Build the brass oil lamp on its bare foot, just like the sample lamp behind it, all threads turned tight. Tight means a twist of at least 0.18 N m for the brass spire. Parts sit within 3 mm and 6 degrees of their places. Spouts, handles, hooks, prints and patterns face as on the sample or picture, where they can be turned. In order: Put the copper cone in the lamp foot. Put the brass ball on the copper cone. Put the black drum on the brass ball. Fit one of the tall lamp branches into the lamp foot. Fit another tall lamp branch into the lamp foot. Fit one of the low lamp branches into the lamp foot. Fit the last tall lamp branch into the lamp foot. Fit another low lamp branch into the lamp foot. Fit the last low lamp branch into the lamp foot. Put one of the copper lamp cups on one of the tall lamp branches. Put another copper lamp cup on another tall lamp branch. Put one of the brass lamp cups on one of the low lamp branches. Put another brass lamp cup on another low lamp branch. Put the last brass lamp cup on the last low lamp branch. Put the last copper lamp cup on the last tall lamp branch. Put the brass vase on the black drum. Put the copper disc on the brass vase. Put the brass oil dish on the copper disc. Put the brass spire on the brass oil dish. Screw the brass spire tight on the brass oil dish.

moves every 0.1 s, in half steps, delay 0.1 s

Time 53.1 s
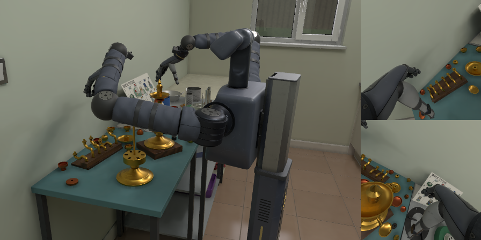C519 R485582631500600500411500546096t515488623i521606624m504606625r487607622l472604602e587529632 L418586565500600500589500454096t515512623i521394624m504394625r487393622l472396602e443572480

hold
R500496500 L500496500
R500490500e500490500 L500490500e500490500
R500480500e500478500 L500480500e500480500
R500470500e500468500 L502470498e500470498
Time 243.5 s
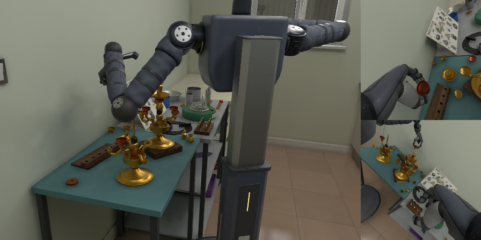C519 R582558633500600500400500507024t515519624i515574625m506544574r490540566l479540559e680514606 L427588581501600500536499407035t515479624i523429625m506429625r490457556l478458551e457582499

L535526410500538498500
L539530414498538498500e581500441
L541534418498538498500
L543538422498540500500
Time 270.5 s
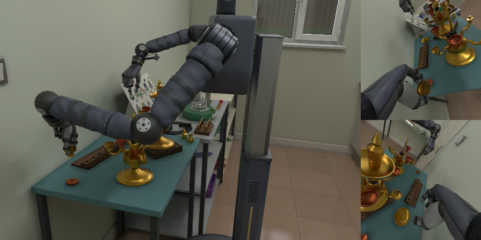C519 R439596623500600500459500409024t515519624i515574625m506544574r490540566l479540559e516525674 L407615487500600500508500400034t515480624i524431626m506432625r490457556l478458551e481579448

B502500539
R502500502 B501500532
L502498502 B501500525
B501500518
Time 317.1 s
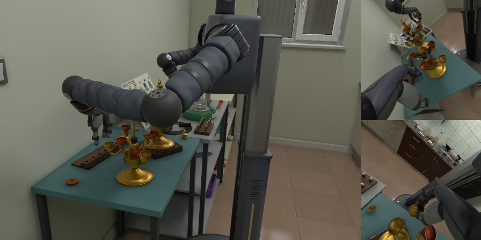C519 R506598606499600500598501480011t515532624i524557625m505560625r490542556l478542551e524558668 L435602487500600500477500403050t515486625i524421625m506420626r490459566l478460560e491554420

R462430458500482498500e390520465
R462438460500484500500e388484473
R458440460500482500500e386468469
R452440455500480500500e382458457
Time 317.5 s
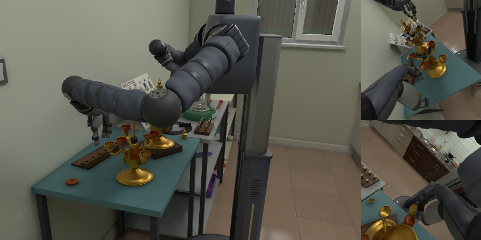C519 R499583597500600500600500493011t516532624i524557625m505560625r490542556l478542551e500558661 L435603487500600500477500403050t515486625i524421625m506420626r490459566l478460560e491555420

R445442445500476502500e381452447
R437448435500472502500e383446435
R435458425500468500500e389444421
R437472417498466500500e401444411
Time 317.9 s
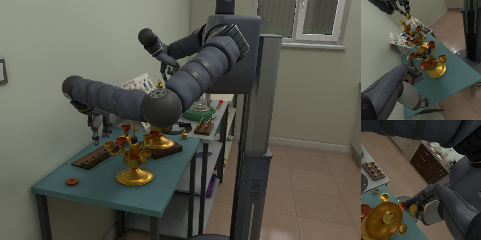C519 R486572585500600500599500512011t516532624i524557625m505560625r490543556l478542551e475547646 L435602487500600500477500403050t515486625i524421625m506420626r490459566l478460560e491554420

R441484413498464500500e413444401
R445492409500464502500e427450401
R447500407500464502500e439452397
R449506405498464502500e451456395
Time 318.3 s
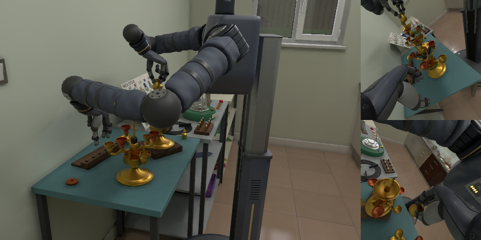C519 R474569566500600501592500538011t516532624i524557625m505560625r490543556l478542551e458536624 L435602487500600500477500403050t515486625i524421625m506420626r490459566l478460560e491554420

R451512405498464502500e461454392
R455516405498464500500e471450390
R457520408498466500500e481444392
R461522414498468502500e491440396 Le500498500
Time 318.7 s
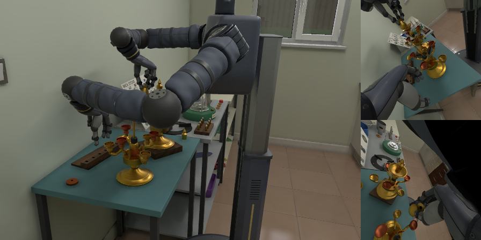C519 R463572545501600501579499561011t516532624i524557625m505560625r490543556l478542551e452525600 L435603487500600500477500403050t515486625i524421625m506420626r490459566l478460560e490555420

R469524430498474502500e499452410
R481528452498482502500e503476436
R490530476498490500500e502500466
R496528492498496500500t501517494m500489494e500514486
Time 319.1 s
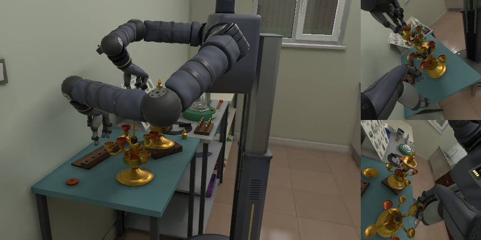C519 R457579531500600501568499574011t516532624i524557625m505560625r490543556l478542551e452519586 L435603486500600500477500403050t515486625i524421625m506420626r490459566l478460560e491554420

R498518500e500510498 Le500500500
R502510502e500502502
R502502500
hold
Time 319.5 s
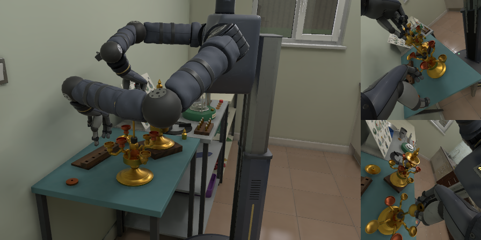C519 R457582531500600500567500574011t516533624i524557625m506560625r490543556l478542551e452521585 L435603487500600500477500403050t515486625i524421625m506420626r490459566l478460560e491554420

hold
R498498500500500494500
R496500500500500488500
R494502500502500484500
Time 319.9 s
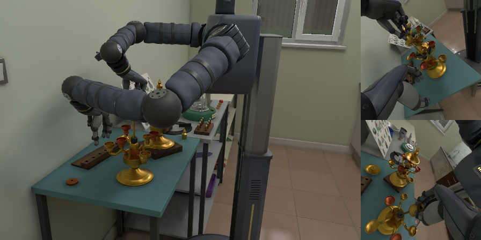C519 R457582531503600500567498574011t516533624i524557625m506560625r490543556l478542551e452522585 L435603487500600500477500403050t515486625i524421625m506420626r490459566l478460560e491554420

R494504498502500486500
R498506498502500492500
R500512500
R502518502
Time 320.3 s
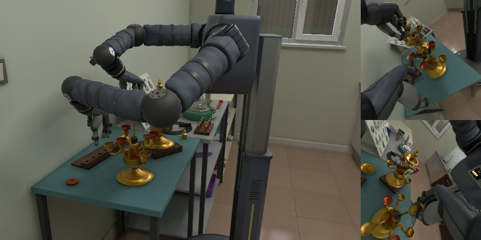C519 R456584531511599502567491574011t516532624i524557625m506560625r490543556l478542551e452525583 L435603487500600500477500403050t515486625i524421625m506420626r490459566l478460560e491554420

R502526502e500528498
R500544500e504546502
R500560500e504548494
R500568500
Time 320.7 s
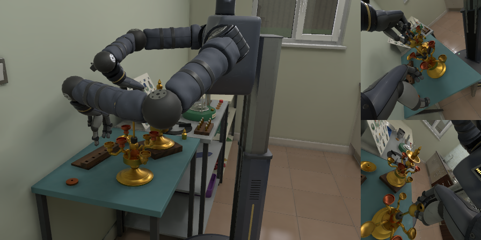C519 R456591531511599502567491574011t516533624i524557625m506560625r490543556l478542551e453532583 L435602487500600500477500403050t515486625i524421625m506420626r490459566l478460560e491554420

R500568500e508550494
R500558500e510552496
R502548500
R500532500
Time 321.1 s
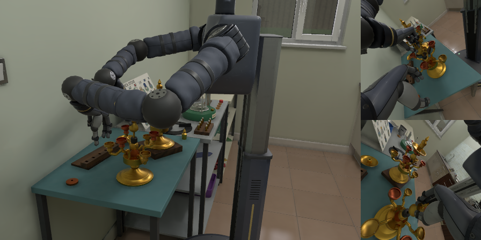C519 R456605531511599502567491574011t516533624i524557625m506560625r490543556l478542551e455542582 L435603487500600500477500403050t515486625i524421625m506420626r490459566l478460560e491554420

R500520500
hold
hold
R502498500
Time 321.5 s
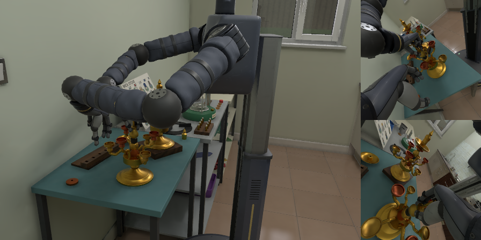C519 R456609531511599502567491574011t516533624i524557625m506560625r490543556l478542551e455544581 L435603487500600500477500403050t515486625i524421625m506420626r490459566l478460560e491555420

Rt500516495i497492497m500488494
hold
hold
R500500500t500509497i499496498m500494497 L492510506500494500500t500504499i500496500m500496499
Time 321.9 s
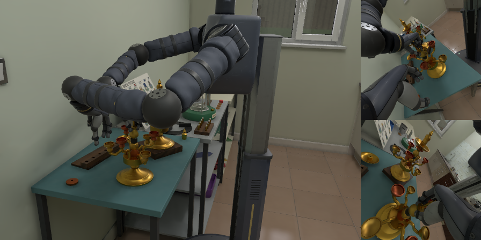C519 R456609531511599502567492574011t515532624i523557625m506560625r490543556l478542551e455544581 L435603487500600500477500403051t515486625i524421625m506420626r490459566l478460560e491555420

R502498498t501500500i501500500m499500500 L484520514500486500500
R510492492t500499500i501501500m500502500 L472536522500478500500t500503500
R520482482t500497500i500502500m500503500 L462548528500470500500
R530472472t499497500i499503500m500504500 L456554532500466502500
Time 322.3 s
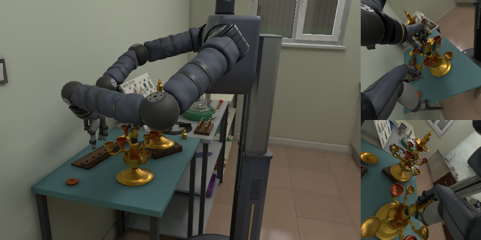C519 R459607529511599501567491574018t516529624i525563626m506563625r490543556l478542551e455544580 L428611492501600500495500400058t515490624i524417625m506416625r490459566l478460560e489558423

R532460468500504500500t499493500i499508499m500508500r500499502l500499501 L456554534500464502500
R514448482500516500500t500492500i499512499m500509500r500497503l501497503 L456556534500464502500
R494440500500528500500t500494500i500509500m500507500r500498506l501498505 L454556535500464502500
R482440516500534502500t500497500i500504500r500499504e488468538 L452558537500464500500
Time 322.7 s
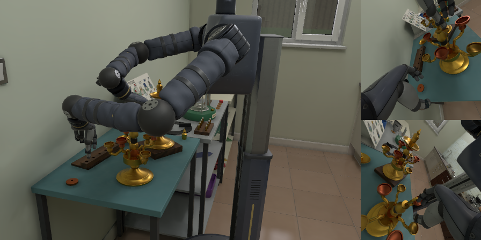C519 R461596526510599500577492564036t515521624i524573625m506572625r490540561l479539555e455540581 L419623499501600500521500402058t515490624i524417625m506416625r490459566l478460560e486565430

R478444524500536502500r500500503e487460548 L452558537500464502500
R478446526500536502500r500500502l500500502e489462550 L454556535498464502500
R482452526500536502500r500500502e493472554 L454554533500464502500
R482458530500538500500r500500502l500500502e495476556 L454556533500464502500
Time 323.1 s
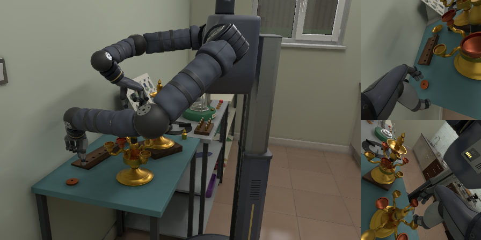C519 R456585531508600497591494541037t515521624i524573625m506573625r490540564l478539557e452533591 L408636506501600500546500411058t515490624i524417625m506416625r490459566l478460560e482570440

R482464534500538500500r500500502e499480562 L454558533500464502500
R482466540500538502500r500500502l501500502e501486562 L454556535498464502500
R482470542500538502500 L454556535498464502500
R484474544502538500500 L460556530500468502500
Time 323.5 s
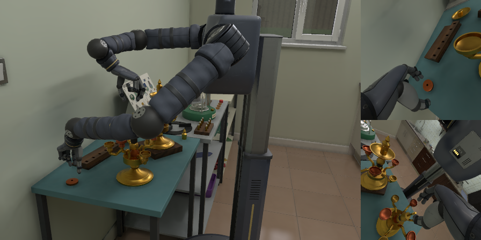C519 R452578539506600496599495513037t515521624i524573625m506573625r490540566l479539560e453530605 L399648514500600500568500426058t515490624i524417625m506416625r490459566l478460560e478575453

R486480544502538500500 L470554522500476502500
R485484546500538502500 L482546512500486502500
R485486548502538502500 L492534506
R485488550502538502500e523488570 L498518502500498500500
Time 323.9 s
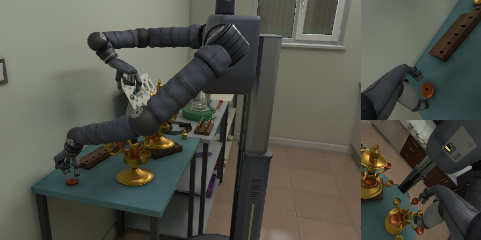C519 R449575548504600495599495488037t515521624i524573625m506573625r490540566l479539560e456529619 L395657516500600500574500432058t515490624i524417625m506416625r490459566l478460560e476578464

R487490552502536500500e527488570
R487494554500536500500e529496566
R487498554500538500500e533500566
R487500556502538500500e537498566
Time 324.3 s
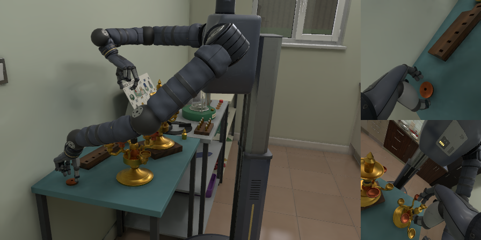C519 R446573560502600495592496461037t515521624i524573625m506573625r490540566l479539560e462527634 L395657516500600500574500433058t515490624i524417625m506416625r490459566l478460560e476578465

R487502558502536500500e539498562
R487504560502536500500e543498562
R489506560502538500500 Le496496496
R491508562502538500500
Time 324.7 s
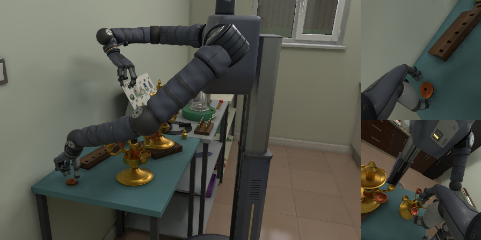C519 R443574574501600496575497434037t515521624i524573625m506573625r490540566l479539560e471527647 L395657516500600500574500433058t515490624i524417625m506416625r490459566l478460560e476578464

R489510562502538500500
R489512564502536500500
R489514564502536500500
R489516566502538500500
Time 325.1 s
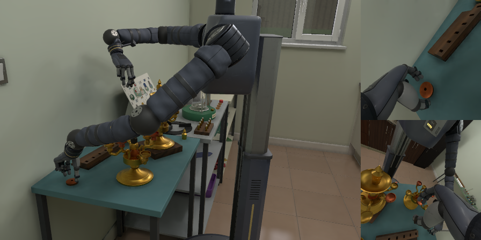C519 R441577586500600497557498418037t515521624i524573625m506573625r490540566l479539560e482527658 L395657516500600500574500433058t515490624i524417625m506416625r490459566l478460560e476578464

R491516566502538500500
R491518568502536500500
R491520570502536500500e556496535
R491522570502538500500e554492531
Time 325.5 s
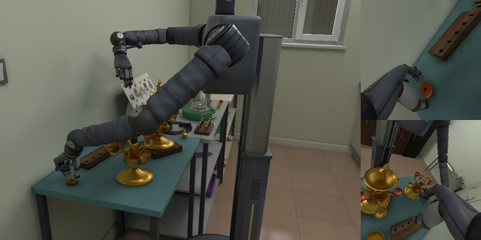C519 R439581601500600498532499405037t515521624i524573625m506573625r490540566l479539560e493528666 L395657516500600500574500433058t515490624i524417625m506416625r490459566l478460560e476578464

R491522570502538500500
R491524570502536500500
R491524568500534500500
R493520554500528500500
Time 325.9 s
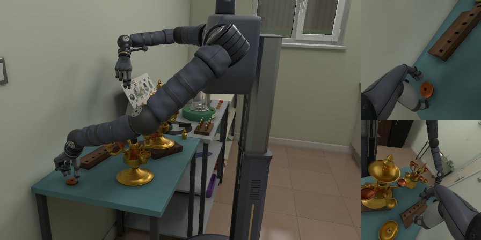C519 R437587618500600499502499400037t515521624i524573625m506573625r490540566l479539560e504528671 L395657516500600500574500433058t515490624i524417625m506416625r490459566l478460560e476578464

R496514538502520500500
R498508520502510500500 L500500498
hold
hold
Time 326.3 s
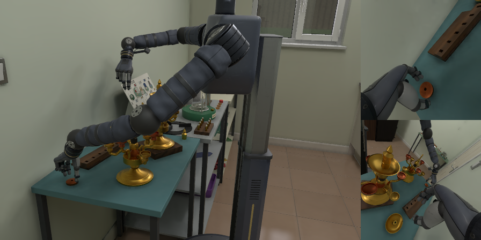C519 R436588621500600500496500400037t515521624i524573625m506573625r490540566l479539560e507528672 L395657516500600500574500433058t515490624i524417625m506416625r490459566l478460560e476578464

hold
L500510500
L498522500498500502500
L498524502
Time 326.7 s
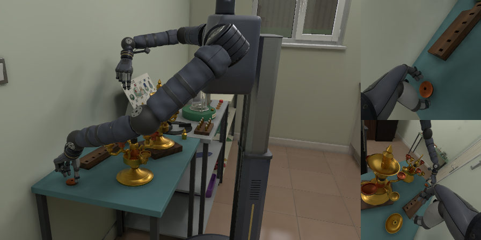C519 R436588621500600500496500400037t515521624i524573625m506573625r490540566l479539560e507528672 L395660516500600499574500433058t515490624i524417625m506416625r490459566l478460560e476578466

L498520500
L500512500
hold
hold
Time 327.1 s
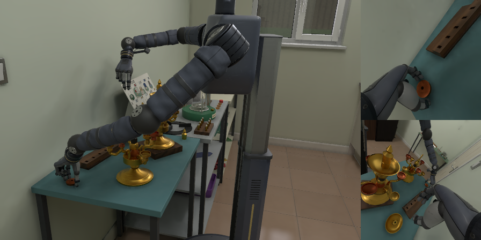C519 R436588621500600500496500400037t515521624i524573625m506573625r490540566l479539560e507528672 L395662516499600499574500433058t515490624i524417625m506416625r490459566l478460560e476579469

Lt500494500i500505500m500505500
hold
Li500505500m500505500
Lt500496500i500505500m500504500
L500502498t500496500i500505500m500504500
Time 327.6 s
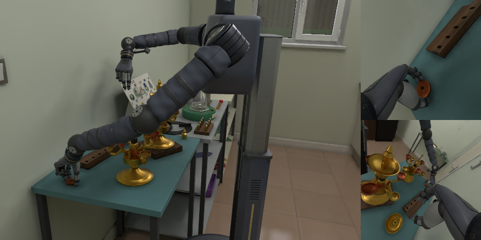C519 R436588621500600500496500400037t515521624i524573625m506573625r490540566l479539560e507528672 L395662516499600499574500433046t515484625i524424625m506423625r490459566l478460560e476579469

Lt500496500i500505500m500504500
Lt500496500i500500501m500504500
Lt500500499i500499500m500504501
Lm500504501
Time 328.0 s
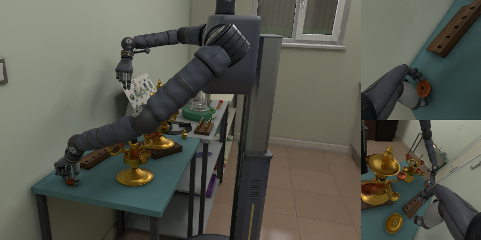C519 R436588621500600500496500400037t515521624i524573625m506573625r490540566l479539560e507528672 L395662516499600500574500433043t515485624i524425625m506428626r490459566l478460560e476579469

Lt500495499i500504499m500501499
Lt501486498i499508499m500503498r500500497l501500498
Lt501480497i499510499m500506498
Lt501480497m500508498r500500497l501500497
Li499511498m500509498r500500497
